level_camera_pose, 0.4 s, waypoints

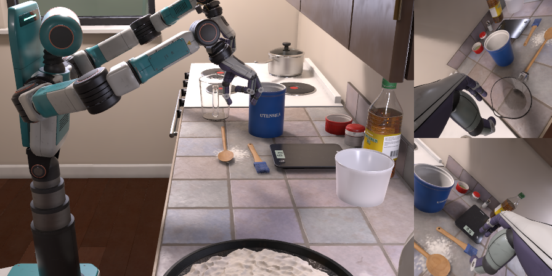R 93 415 1333, -1 100 0, 100 1 7, 52, tips 15 14 122, 24 81 123, 6 81 123, -9 32 79, -18 32 71. L 39 383 1798, -26 96 10, -92 -28 28, 45, tips 15 -16 122, 23 -76 123, 6 -75 123, -8 -32 78, -18 -32 71. Camera 1519, 0 37 93, 100 1 0
R523604583499600500600501507052t500500500i500500500m500500500r500500500l500500500 L510596700474596510408472528045t500500500i500500500m500500500r500500500l500500500

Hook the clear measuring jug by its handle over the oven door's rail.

R533625573500600500600500509038t501513498i499493500m500492499r500499496l501500498 L519605683466593515415463537040i500503500m501503500l500500501
